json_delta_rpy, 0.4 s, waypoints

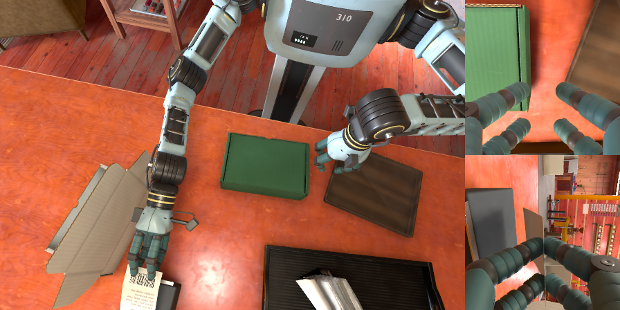R 796 -268 165, 96 5 -26, 26 1 96, 0, tips 19 -4 130, 19 6 131, -19 7 130, -19 -3 130. L 452 89 173, 0 0 -100, -11 99 0, 21, tips 19 19 131, 19 -19 131, -19 -19 131, -19 18 131. Base. Camera 731 -104 744, -38 -8 -92, -25 97 2

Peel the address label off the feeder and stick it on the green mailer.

{"right": {"position": {"x": -65.8, "y": 52.7, "z": 1.3}, "rotation": {"roll": -1.1, "pitch": 1.0, "yaw": 17.9}, "thumb": {"thumb_x": 0.0, "thumb_y": 14.7, "thumb_z": -8.4}, "index": {"index_x": 0.0, "index_y": -24.2, "index_z": -14.2}, "middle": {"middle_x": 0.0, "middle_y": -20.8, "middle_z": -11.7}, "ring": {"ring_x": 0.0, "ring_y": 20.7, "ring_z": -13.1}}, "left": {"position": {"x": -0.1, "y": 0.0, "z": 0.1}, "thumb": {"thumb_x": 0.0, "thumb_y": 0.3, "thumb_z": 0.7}, "index": {"index_x": 0.0, "index_y": 0.2, "index_z": -0.3}, "middle": {"middle_x": 0.0, "middle_y": 0.3, "middle_z": -0.3}, "ring": {"ring_x": 0.0, "ring_y": 0.4, "ring_z": 0.1}}, "base": {"forward": 0.0, "left": -0.1, "turn_left": 0.0}}
